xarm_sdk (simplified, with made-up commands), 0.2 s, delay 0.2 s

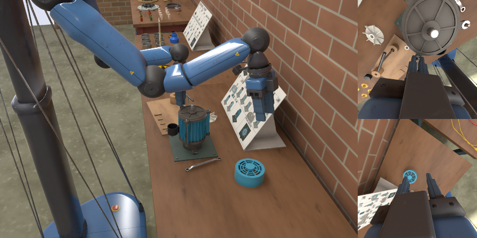R 652 -334 366, 17 -19 -97, -74 -67 0, 46. L 448 68 194, 0 0 -100, -75 -66 0, 8. Base. Camera 284 -1138 906, 11 83 -55, 99 -14 -2
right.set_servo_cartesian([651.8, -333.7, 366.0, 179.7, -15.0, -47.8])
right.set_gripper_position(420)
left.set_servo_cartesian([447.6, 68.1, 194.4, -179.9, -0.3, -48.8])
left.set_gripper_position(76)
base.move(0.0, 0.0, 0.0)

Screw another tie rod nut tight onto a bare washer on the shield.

right.set_servo_cartesian([652.2, -333.6, 365.8, 179.7, -15.0, -47.8])
left.set_servo_cartesian([452.3, 69.5, 193.0, -179.7, 0.0, -100.2])
left.set_gripper_position(51)
base.move(0.1, 0.0, 0.0)
